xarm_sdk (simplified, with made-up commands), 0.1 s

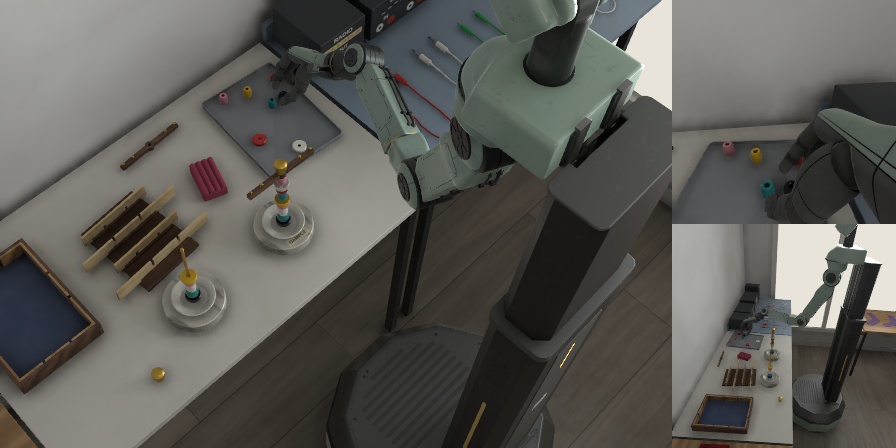R 710 -127 51, 22 53 -82, 92 -39 0, 18, tips 20 30 149, 20 82 150, 8 52 90, -13 48 80. Base. Camera -325 785 1726, 35 -38 -85, -71 -70 2
arm.set_servo_cartesian([710.1, -127.2, 50.8, -179.7, -35.3, 66.7])
arm.set_gripper_position(131)
arm.move_thumb(19.7, 30.2, 148.6)
arm.move_index(20.4, 81.6, 150.1)
arm.move_middle(8.0, 52.4, 89.5)
arm.move_ring(-13.5, 48.3, 79.9)
base.move(0.0, 0.0, 0.0)

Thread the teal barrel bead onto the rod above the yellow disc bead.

arm.set_servo_cartesian([712.1, -119.9, 41.4, -179.9, -35.1, 66.8])
arm.set_gripper_position(129)
arm.move_thumb(19.8, 30.2, 148.6)
arm.move_index(20.2, 81.9, 150.1)
arm.move_middle(7.9, 52.5, 89.9)
arm.move_ring(-13.2, 48.2, 79.8)
